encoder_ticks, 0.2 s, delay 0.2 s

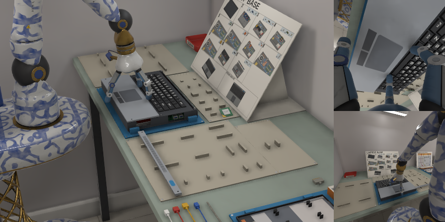R joints -19 2 -23 137 2 35 -4, 380 -19 41, 12 -1 -99, 99 -1 12, 125, tips 0 -94 141, 50 31 146, -50 29 146. Torso joints 448. Base. Camera -64 -1623 832, 29 84 -46, 94 -34 -3
1831,2071,1788,3602,2065,2441,1998,125,0,-94,141,50,31,146,-50,29,146,448,0,0,2048

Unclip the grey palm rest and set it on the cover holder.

1829,2057,1790,3620,2050,2438,2014,122,0,-94,141,50,29,147,-49,28,146,448,0,0,2048
